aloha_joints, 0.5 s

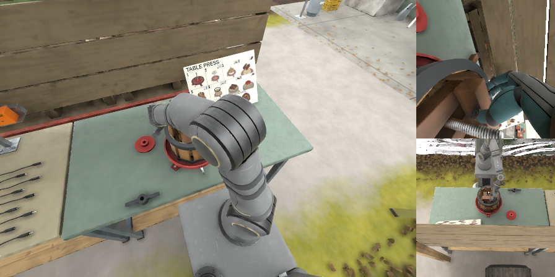R joints -45 14 -22 117 -61 38 59, 489 72 213, 3 -51 -86, 100 4 1, 28, tips 13 19 104, 20 60 105, 5 60 105. Torso joints 586. Base. Camera 7 134 747, 54 -20 -82, -34 -94 0
[-0.794, 0.247, -0.381, 2.039, -1.065, 0.662, 1.030, 0.35, 0.013, 0.019, 0.104, 0.020, 0.060, 0.105, 0.005, 0.060, 0.105, 0.586, 0.000, 0.000, 0.000]

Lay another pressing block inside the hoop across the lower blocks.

[-0.795, 0.289, -0.380, 2.037, -1.068, 0.655, 1.059, 0.16, 0.016, 0.045, 0.095, 0.019, 0.046, 0.101, 0.005, 0.046, 0.100, 0.586, 0.000, 0.000, 0.000]
